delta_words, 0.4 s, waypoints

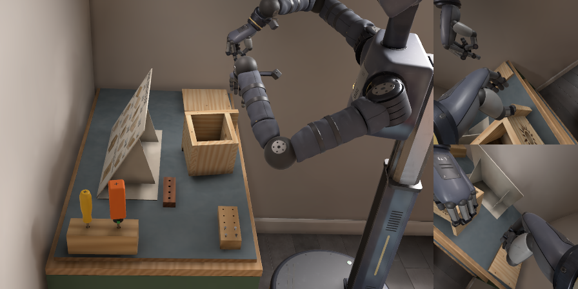R 132 779 1736, -1 100 0, -96 -1 -28, 0, tips 21 44 80, 17 47 124, 6 44 74, -10 40 66, -22 38 60. L 159 853 1588, 0 99 14, -4 14 -99, 46, tips 16 -16 124, 21 -77 125, 4 -77 125, -13 -78 122, -28 -80 109. Base. Camera 1093, 4 55 83, 100 -8 0

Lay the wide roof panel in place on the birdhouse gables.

R left 12 down 6 tipright 1t500500501i500500500m500500501r500500500l501500501 L left 10 down 5 near 1 tipaway 0 close 1t500500500i500500500m500501500r500501500l500500500 B503500502
